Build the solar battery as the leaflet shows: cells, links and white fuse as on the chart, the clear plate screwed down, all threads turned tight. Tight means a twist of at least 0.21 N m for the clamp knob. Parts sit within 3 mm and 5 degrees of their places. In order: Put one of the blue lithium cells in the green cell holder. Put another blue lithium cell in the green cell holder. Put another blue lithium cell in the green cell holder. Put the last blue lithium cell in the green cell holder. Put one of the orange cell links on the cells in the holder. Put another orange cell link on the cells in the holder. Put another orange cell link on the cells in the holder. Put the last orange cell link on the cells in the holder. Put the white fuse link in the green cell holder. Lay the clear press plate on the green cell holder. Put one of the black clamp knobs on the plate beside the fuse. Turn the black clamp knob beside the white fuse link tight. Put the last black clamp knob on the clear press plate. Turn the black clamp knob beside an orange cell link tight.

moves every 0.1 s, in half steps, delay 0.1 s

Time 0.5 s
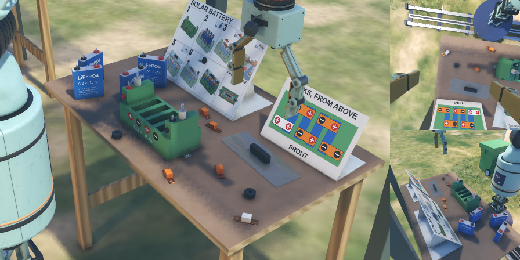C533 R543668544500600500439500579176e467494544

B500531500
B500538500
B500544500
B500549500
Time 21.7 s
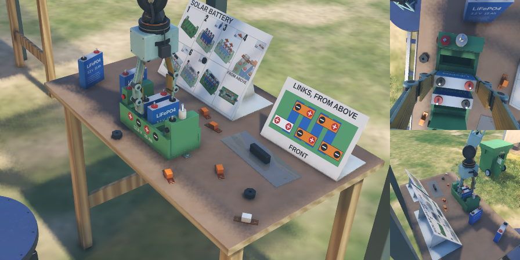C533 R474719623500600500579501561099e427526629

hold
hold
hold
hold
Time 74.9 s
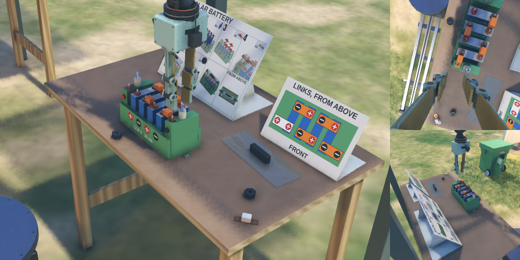C533 R494693582499600500568501573044e418520608

R559548423499482497500
R556550424499482497500
R557550422498484495500
R558550425498484495500
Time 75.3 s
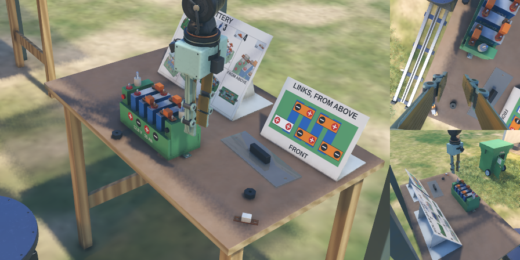C533 R506703566498600501558501582044e427535597

R556550424498482495500
R558552425498482495500
R558552425498482495500
R558550425496482494500
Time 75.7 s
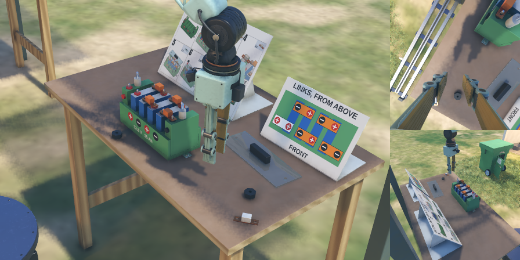C533 R518713549498600501546500589044e435552587

R556552424496482494500
R556552424498484495500
R556552424498484495500
R553548432498484495500
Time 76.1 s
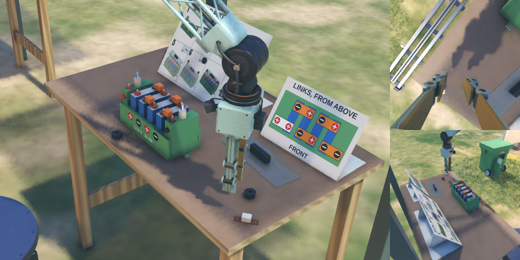C533 R530723532498600501534500594044e441573577

R546542442496486494500
R535532455496490494500
R523522472498494495500
R514512484497496497500
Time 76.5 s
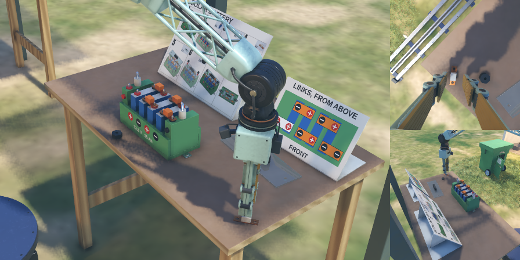C533 R538731521499600501525500597044e445594570

hold
R503502499497500497500
hold
hold
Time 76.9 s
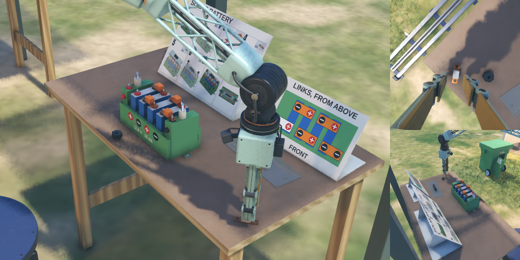C533 R539732520500600499524501597044e445597570

R501506503
R501514503
R501524503
R500530500
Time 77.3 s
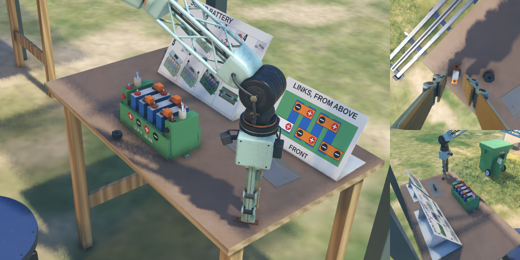C533 R540734520500600499524501597044e445597570

R500526500
R499520502500500500460
R499508502500500500460
R500504500500500500460
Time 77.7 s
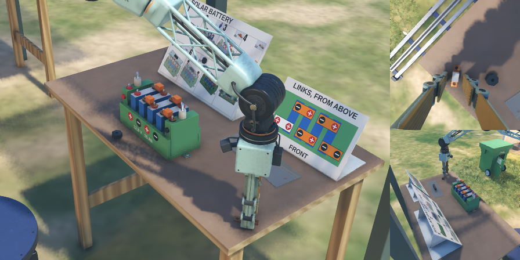C533 R539739520500600499524501597044e446601570

R500500500500500500460
hold
hold
hold
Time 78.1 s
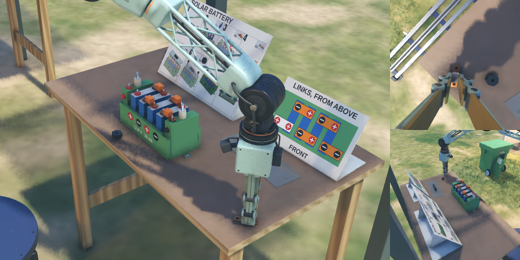C533 R540739520500600499524501597017e446602570

hold
R500500500
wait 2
R500486500
R497468503500502500500
R490442511500506500500
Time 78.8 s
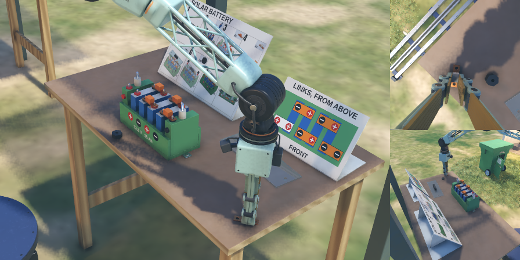C533 R540738520500600499524501597016e446601570

R484428522500510500500
R468426542500512500500
R450438563501514503500
R441448577502514505500
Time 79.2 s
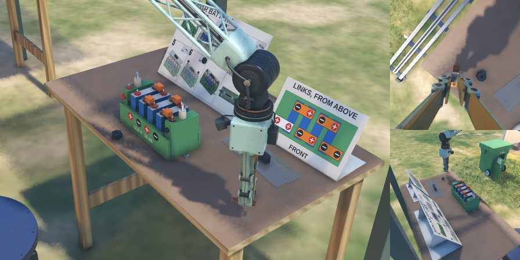C533 R536725525502600498531501595016e442582573

R439454578502514505500
R436458579502514505500
R436458581504512506500
R438458582504512506500
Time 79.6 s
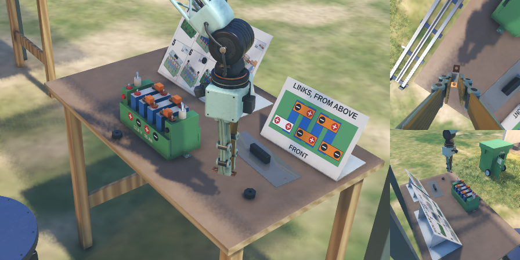C533 R523714543503600497541501591016e436557583

R438460582504512506500
R438460582504514506500
R438460580502514505500
R438460580502512505500
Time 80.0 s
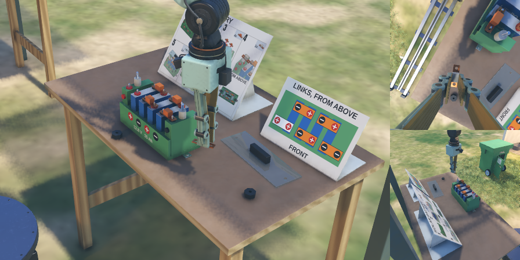C533 R509705561503600498550500587016e428539594

R438460582502512505500
R437464584504514506500
R437470584504514506500
R435480583502512505500
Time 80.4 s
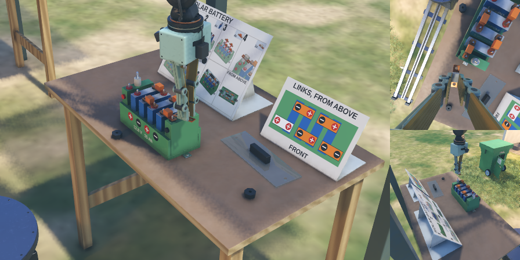C533 R496697579503600498558500581016e420524605

R434488585502512505500
R434496587502514505500
R434502587502514505500
R436504588503514503500
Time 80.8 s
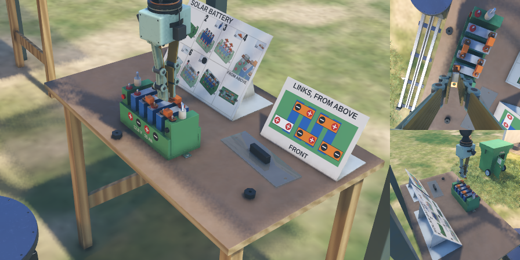C533 R482694598502600498566501575016e413514617

R434506587503512503500
R434508587503512503500
R436512586503514503500
R445522572505514504500
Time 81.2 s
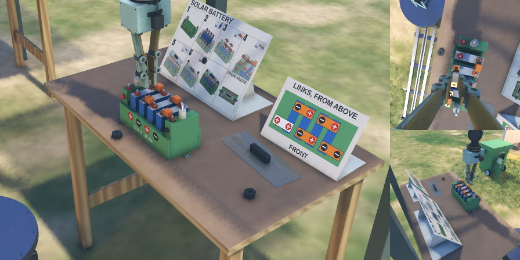C533 R468695618502600497573500568016e409508628

R458532553505512504500
R474534533
R488526517503504503500
R496514505
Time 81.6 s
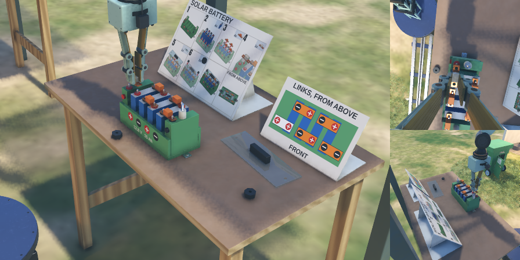C533 R458701630501600498579500562016e410508635

hold
hold
hold
R500506500
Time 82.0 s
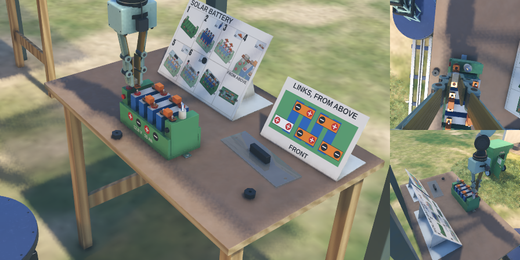C533 R458703631500600499579501561016e412510635

R500512500500498500500
R502516501
R500518500
R500520500
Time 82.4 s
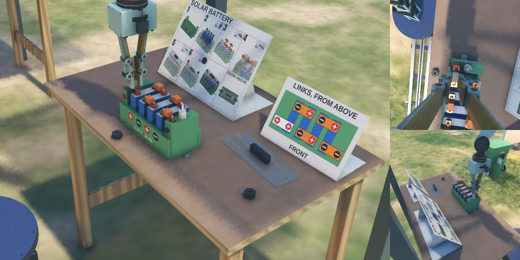C533 R458705631499600500579501562016e413511635

R500518500
R500510500
hold
hold
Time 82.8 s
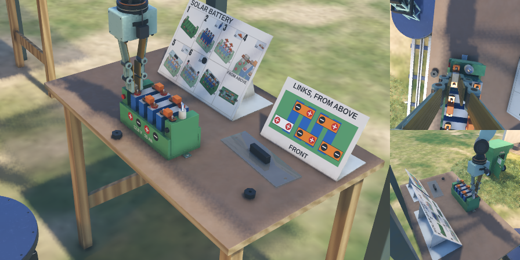C533 R458708631500600500579501562016e416513635

R500504500498500499510
hold
hold
hold
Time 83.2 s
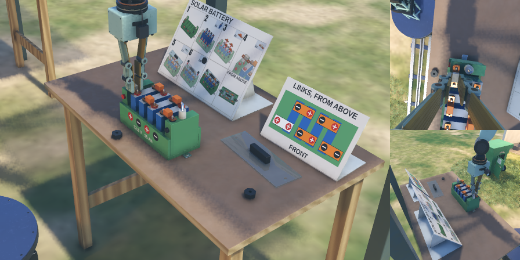C533 R458708631500600499579501562023e416513635

R500490500
R500478500
R502456501500500500517
R505432498
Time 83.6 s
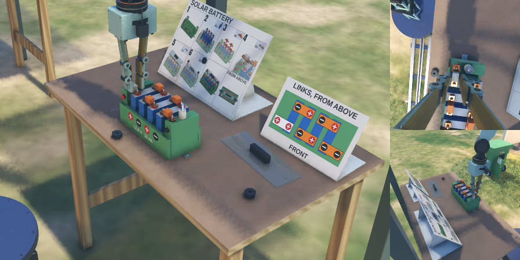C533 R458706631500600499579501562027e414512635

R517426493
R530440487502502501500
R554470479
R577496468499502502500
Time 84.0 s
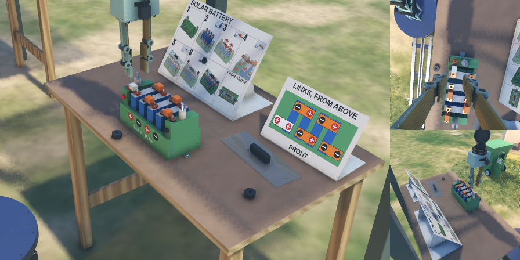C533 R461692630501600499579500561044e405504635

R594514461499504502500
R599524460
R599526458499502497500
R602528457
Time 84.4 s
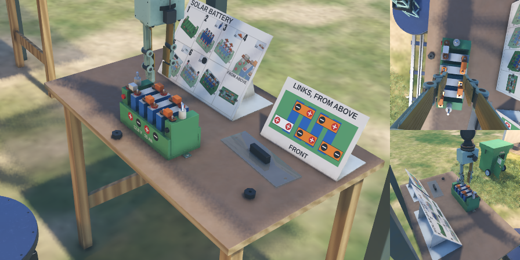C533 R480693621498600500580502560044e414512630

R602528457499502496500
R599530458499504496500
R599532458
R599534458498502495500
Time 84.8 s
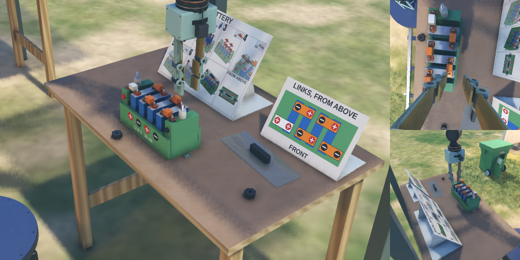C533 R501698612497600500581502558044e426526624

R599538460
R594546461498502493500
R592554460498504493500
R590560461
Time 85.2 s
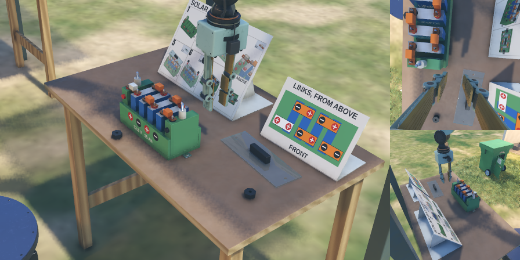C533 R522706603497600500582503557044e438543619

R589564463498502493500
R587566465498502493500
R581560467498502493500
R572556470
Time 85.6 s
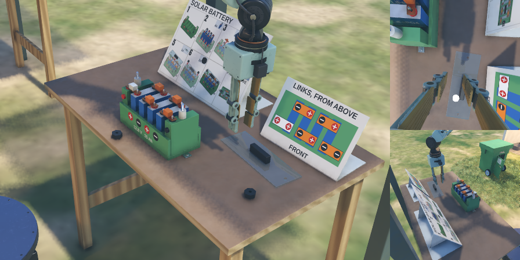C533 R540719595497600500583502555044e449565614

R555544477498502493500
R537528485
R520516492
R508508496
